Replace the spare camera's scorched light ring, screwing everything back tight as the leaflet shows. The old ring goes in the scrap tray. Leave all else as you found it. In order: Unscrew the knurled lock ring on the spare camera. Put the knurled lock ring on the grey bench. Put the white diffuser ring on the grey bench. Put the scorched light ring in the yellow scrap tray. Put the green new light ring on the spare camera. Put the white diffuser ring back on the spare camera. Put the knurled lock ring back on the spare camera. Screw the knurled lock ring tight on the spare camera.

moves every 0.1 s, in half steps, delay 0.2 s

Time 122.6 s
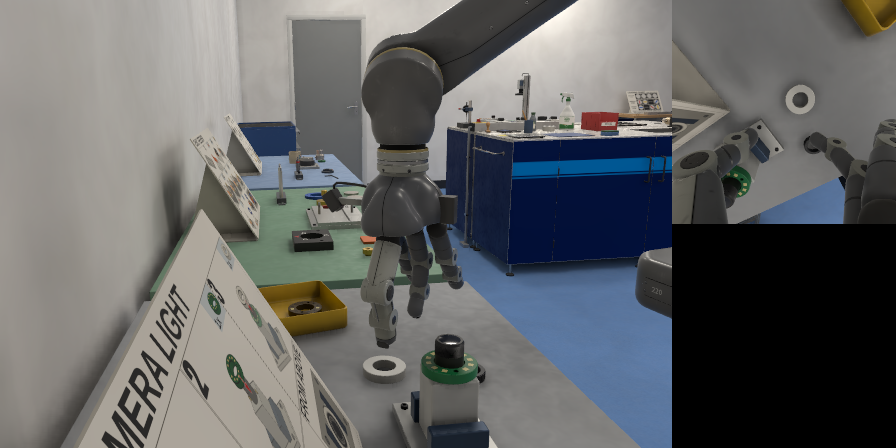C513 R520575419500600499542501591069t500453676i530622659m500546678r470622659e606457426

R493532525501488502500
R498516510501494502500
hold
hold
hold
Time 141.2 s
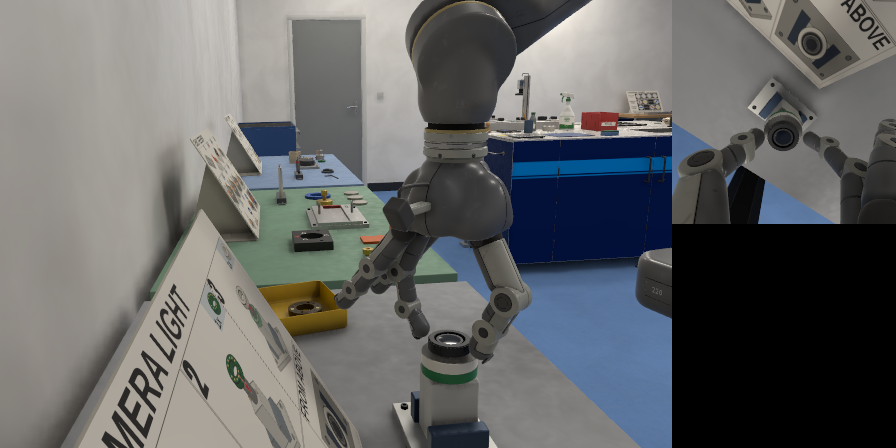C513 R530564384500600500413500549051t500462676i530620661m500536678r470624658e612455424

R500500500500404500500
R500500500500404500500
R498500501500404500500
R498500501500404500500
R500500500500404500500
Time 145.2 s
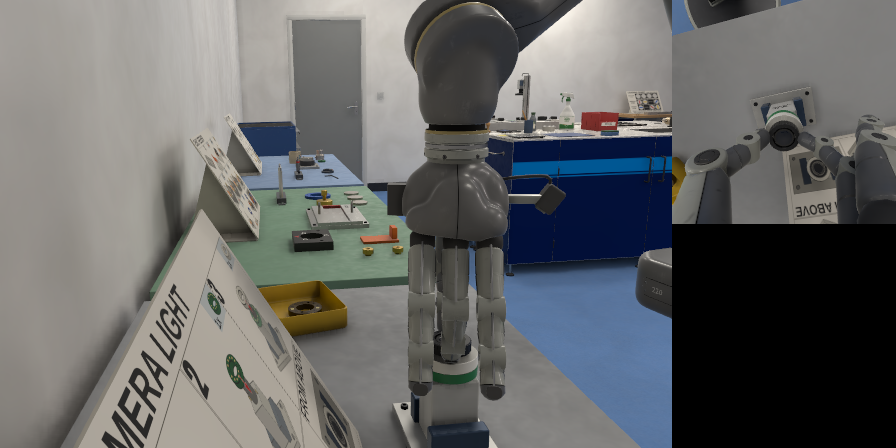C513 R531564384500600500466500406036t500469675i530604673m500529678r470603672e609455431

R498500501498596501500r500495502
R498500501498596501500r500495502
R498500501500596500500
R500500500500596500500
R500500500498598501500
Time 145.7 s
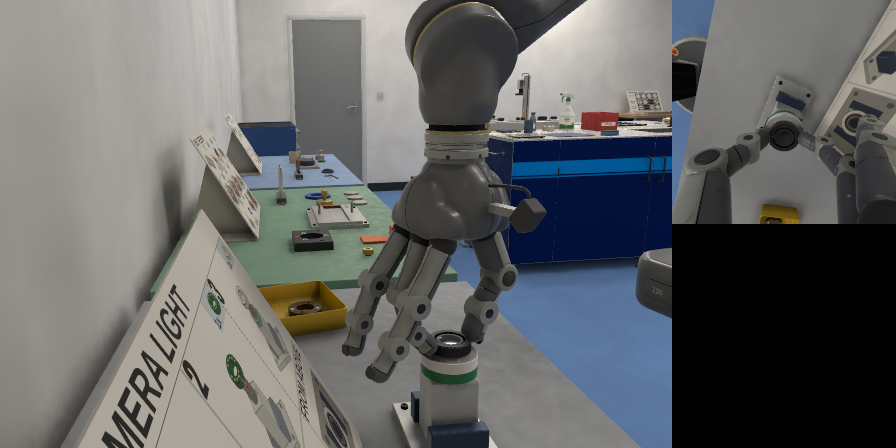C513 R531564384500600501404500472036t500469675i530604673m500529678r470596676e610455427

R498500501498600501500
R498500501500600500500
R500500500500600500500
R500500500500602500500
R500500500500602500500
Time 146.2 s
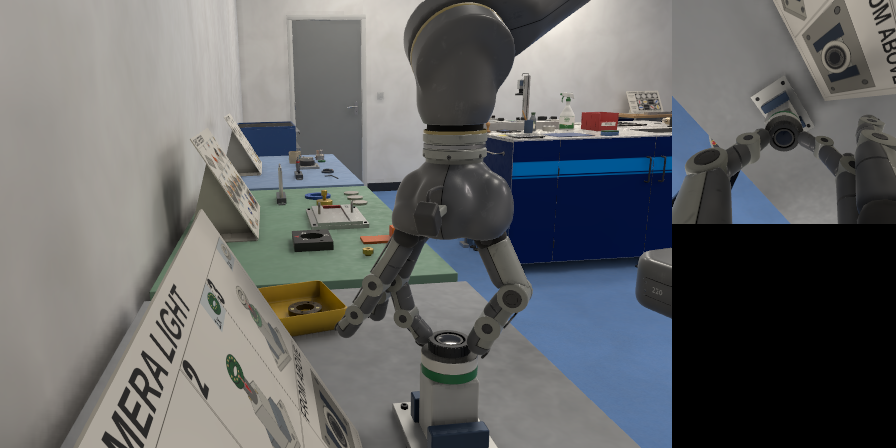C513 R531564384500600500423500564036t500469675i530604673m500529678r470595676e612455424

R500500500501600502500
R500500500501600502500
R500500500500602500500
R500500500500602500500
R500500500500600500500
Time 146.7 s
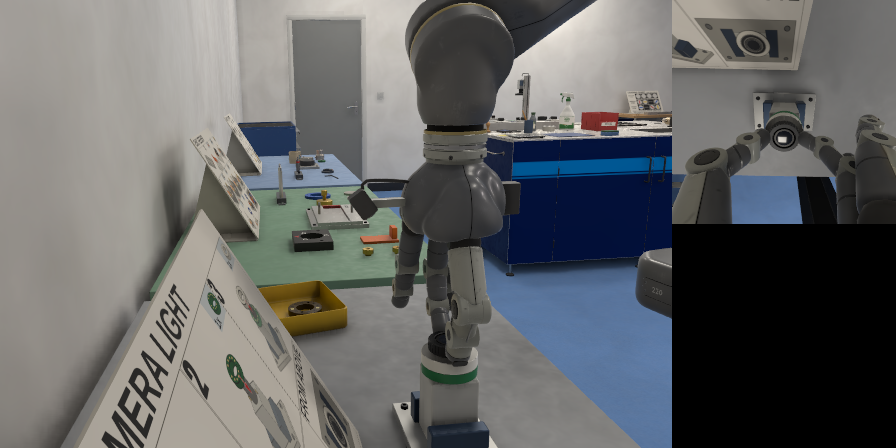C513 R531564384500600500512500599036t500469675i530604673m500529678r470595676e614456420

R500500500500600500500
R500500500500600500500
R500500500500600500500e505502488
R500500500502590499500
R500500500502552499500
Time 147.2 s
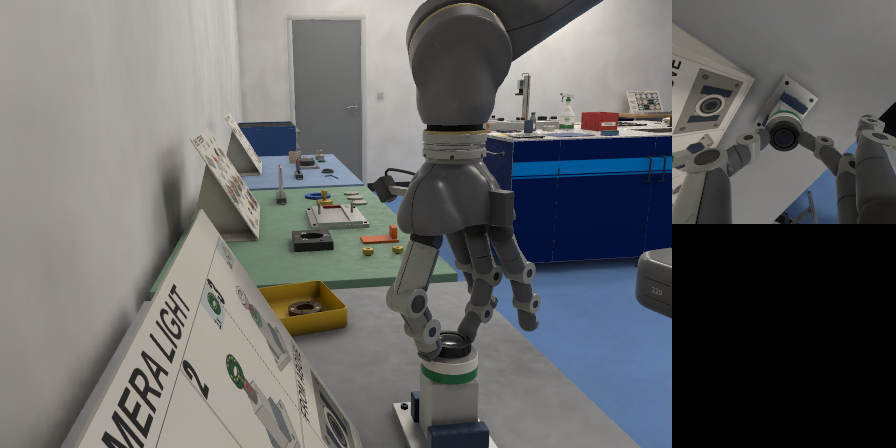C513 R531564384500600499589500545036t500469675i530604673m500529678r470595676e616456416

R500500500501516502500
hold
hold
Rt500513496i500502498m500479493
R500500500500496500500t500504499i500501500m500494499
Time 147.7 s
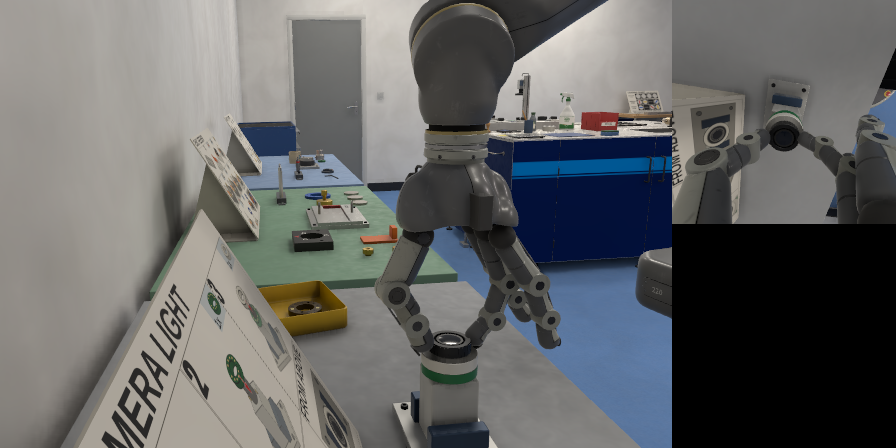C513 R531564384500600500597500522036t500469675i530604673m500529678r470595676e617456414

R500500500500492500500t500499500m500501500
R500500500499482498500t500498500m500502500
R500500500502448499500t500497500i500501500m500503500
R500500500500414500500t500496500m500504500r500502499
R500500500500400500500t500494500i500510493m500504500r500514492
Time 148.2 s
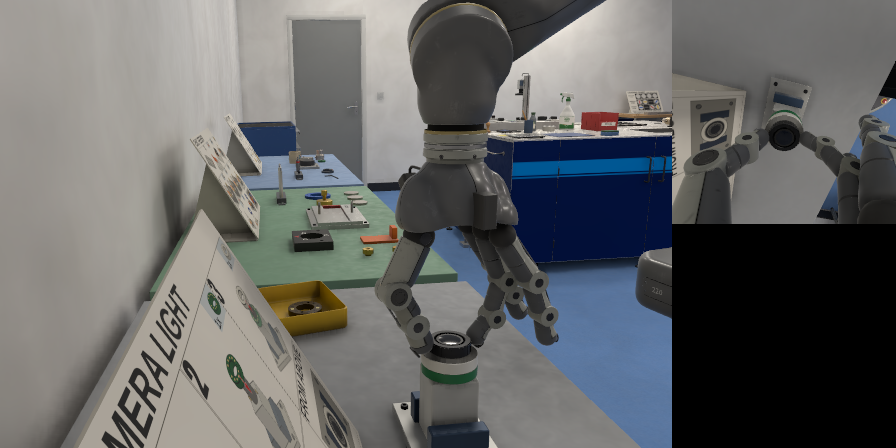C513 R531564384500600500586500551043t500466675i530606672m500533678r470595676e616456415

R500500500500398500500i500512491m500503500r500517491
R500500500500398500500t500497500i500510493r500516490
R500498500500398500500i500513489r500514491
R500498500500400500500i500511491r500512491
R500500500500402500500i500509492r500508493
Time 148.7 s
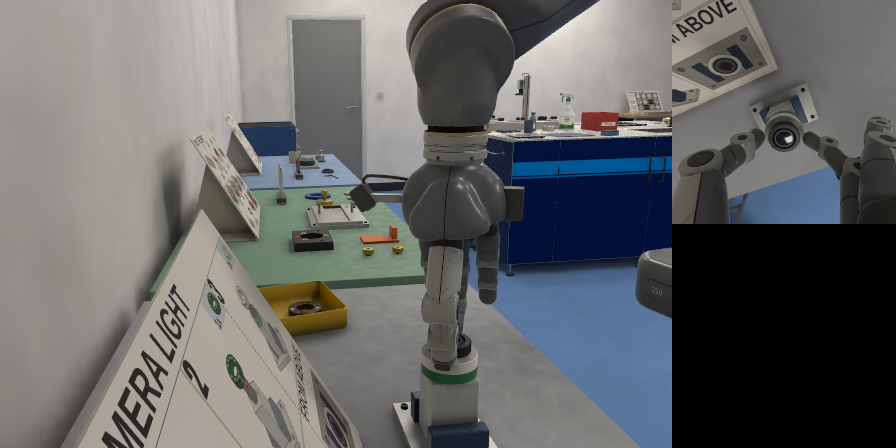C513 R531564384500600500514500599051t500461675i530615665m500536678r470616664e614455420

R500500500500402500500i500508493
R500500500500402500500i500505496r500505496
R501500502500404500500i500505496r500505496
R500500500502404499500
R498500501502402499500i500501499
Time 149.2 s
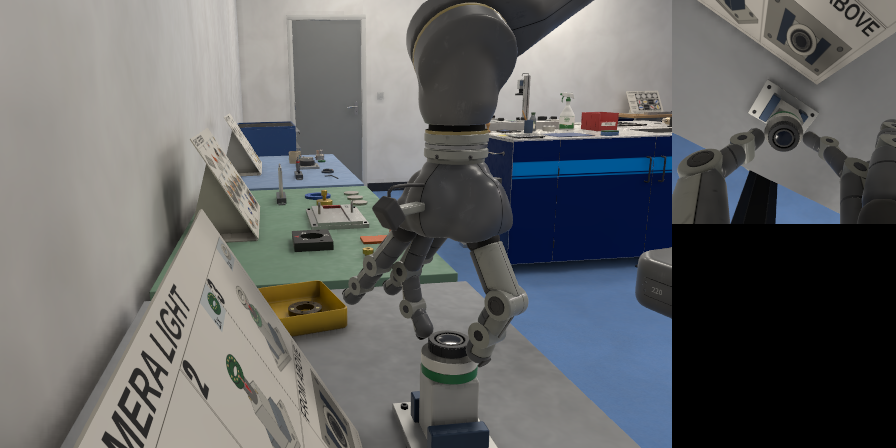C513 R531564384499600500426500568051t500461675i530624658m500536678r470622659e612455424

R500500500499404498500
R501500502500404500500i500502498
R501500502500404500500
R500500500500404500500
R498500501500404500500
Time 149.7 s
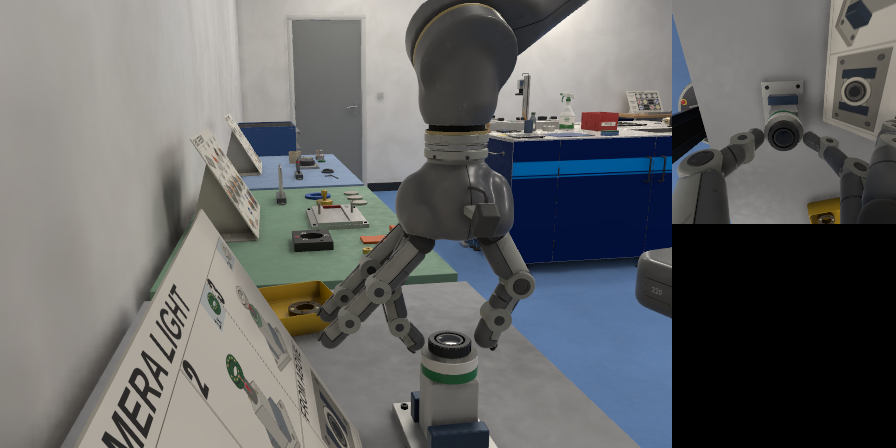C513 R531564384500600500402500479051t500461675i530623658m500536678r470624657e610455427

R500500500500402500500
R500500500500402500500
R498500501502404499500
R498500501502404499500
R500500500500402500500
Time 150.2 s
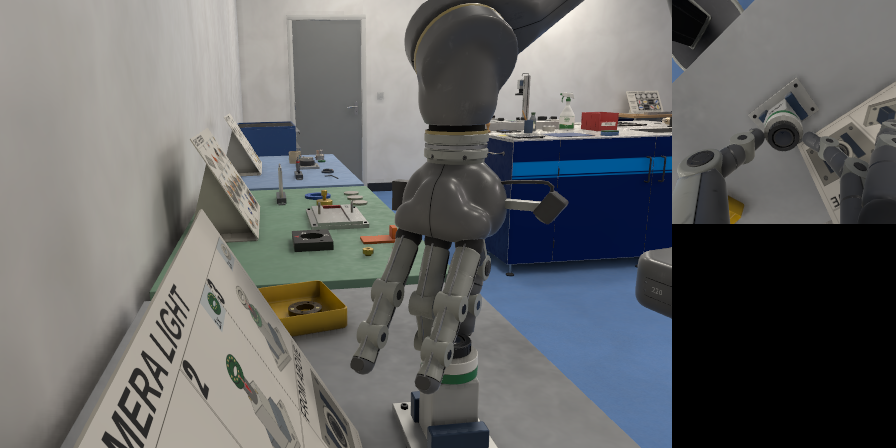C513 R531564384500600500461500408051t500461675i530623659m500536678r470624657e608455431

R500500500500402500500
R500500500500404500500
R500500500500404500500
R500500500500404500500
R500498500500404500500
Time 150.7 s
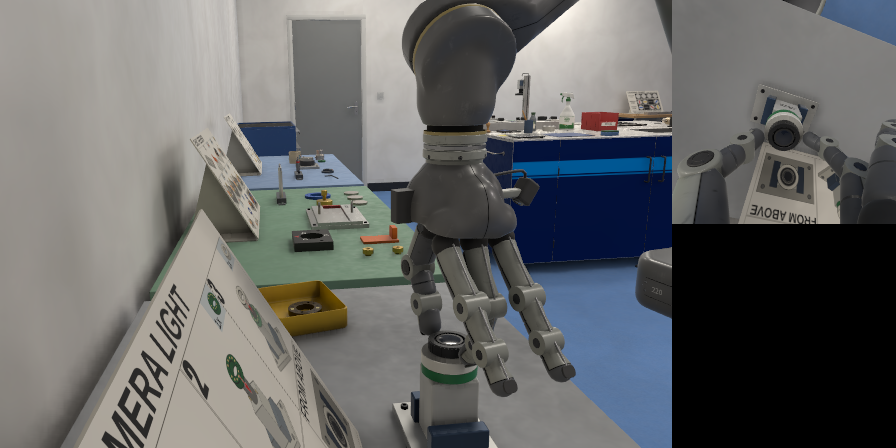C513 R531564384500600500553500415051t500461675i530623659m500536678r470624657e606456435

R500500500500404500500
R500500500500402500500
R500500500500406500500
R498500501500438500500
R500500500500478500500
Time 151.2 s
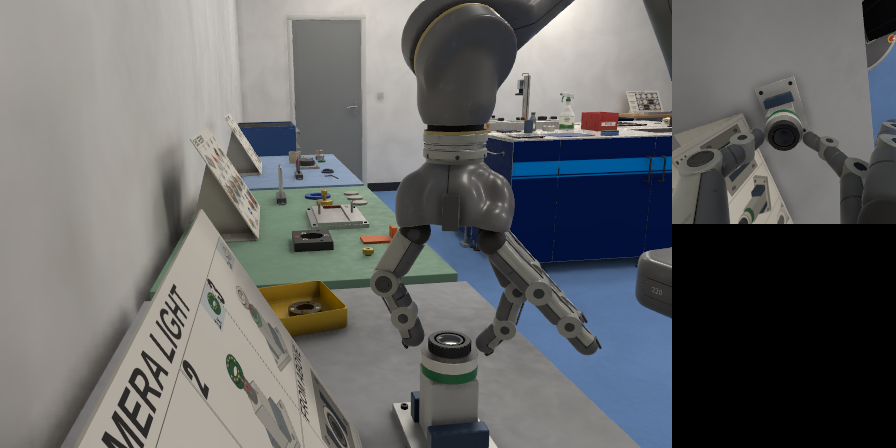C513 R531564384500600500600500493051t500461675i530623659m500536678r470624657e604456438

hold
R500500500500500500500
hold
Rt500502501i500502498m500497500
Rt500504501m500495500
R500498500500502500500t500505500m500495500
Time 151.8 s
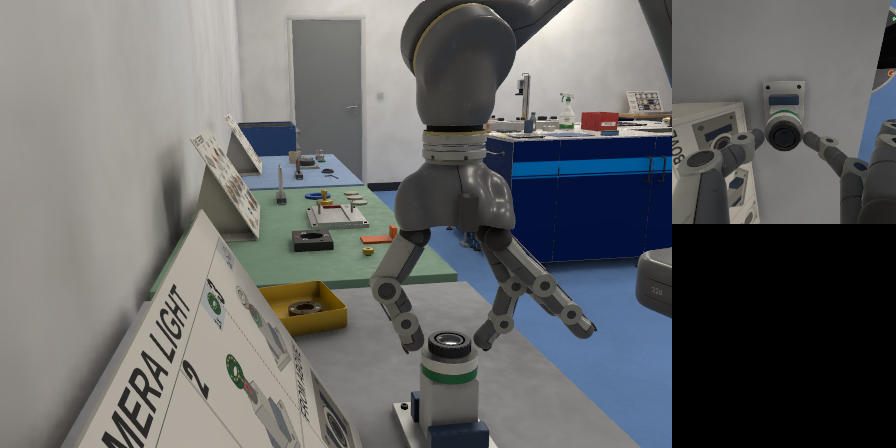C513 R530564384500600500600500504051t500461676i530623659m500536678r470624657e603457439

Rt500506500m500495500
R500500500500502500500t500506500m500499500
R500500500500504500500t500505500
R500500500500508500500t500502499m500495499
R501500502500526500500t500509497i500499500m500483495r500497502
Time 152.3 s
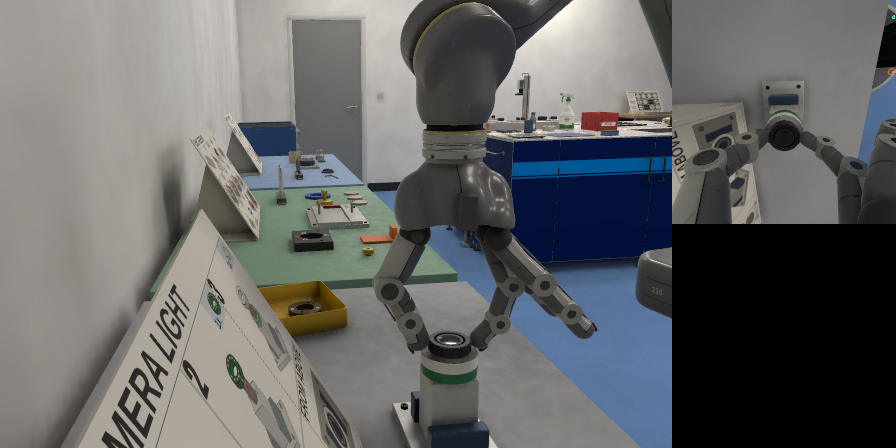C513 R530564384500600500600500502041t500468676i530622659m500532679r470624657e603457439

R501500502500546500500t500516495i500496503m500472491r500494505
R500500500500568500500t500519494i500493505m500470489r500493506
R500500500500588500500t500520494i500494504m500470489r500492506
R500500500500598500500i500496503r500492506
R500500500500602500500r500492506
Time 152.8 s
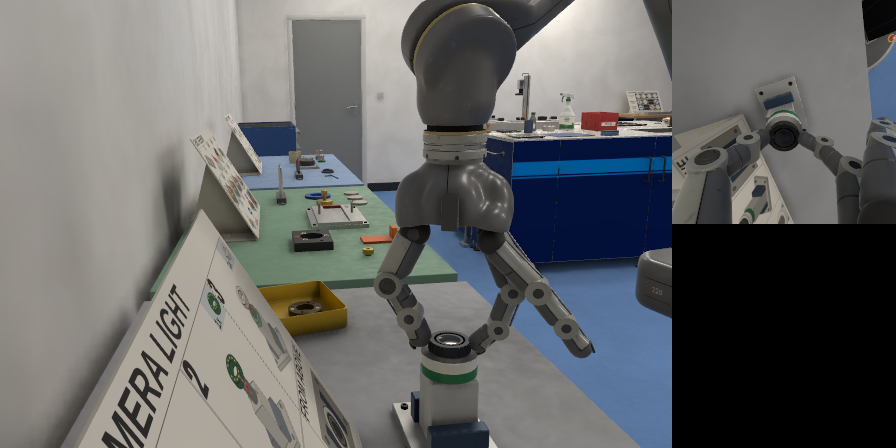C513 R531564384500600500587500450036t500470676i530610669m500529678r470617664e605456437

R500500500500600500500i500501499r500492505
R500500500500598500500r500492505
R500500500500596500500r500493504
R500500500500596500500i500503498r500493504
R500500500500596500500
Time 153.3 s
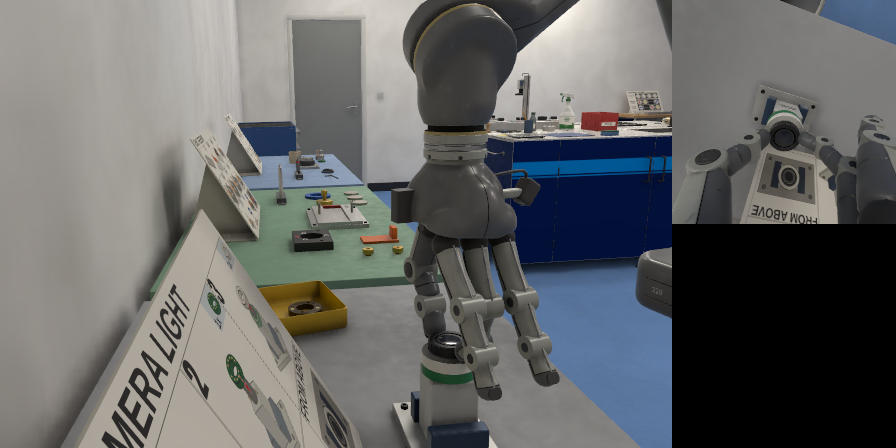C513 R531564384500600500517500401036t500470676i530605672m500529678r470606671e607455433

R499500498500596500500r500495502
R499500498498596501500
R498500501498596501500i500503498r500497501
R498500501500596500500r500497501
R498500501500598500500
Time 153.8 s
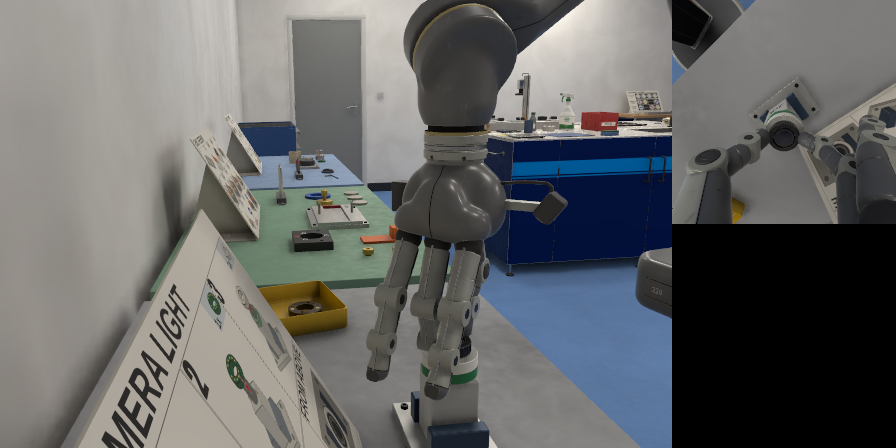C513 R531564384500600500430500429036t500469676i530605672m500529678r470598675e609455429

R498500501500600500500
R498500501498600501500
R498500501498602501500
R500500500500602500500
R498500501500600500500
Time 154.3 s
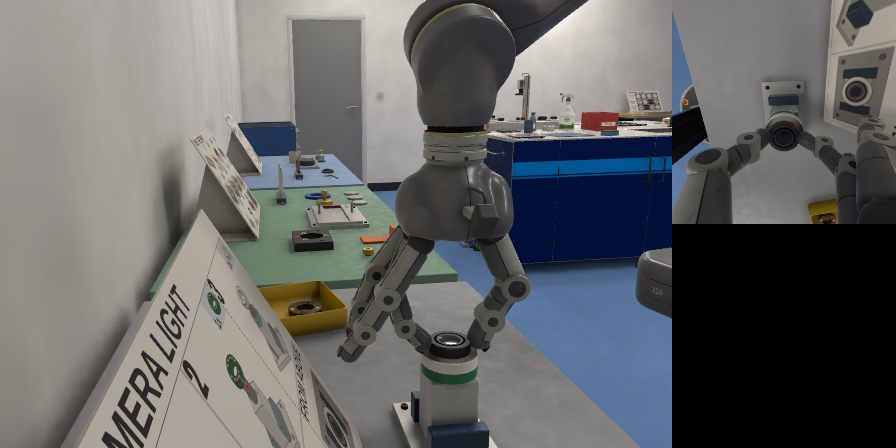C513 R531564384500600500402500518036t500469676i530605672m500529678r470595676e611455425

R498500501500600500500
R500500500500600500500
R500500500501602502500
R500500500501602502500
R500500500500600500500
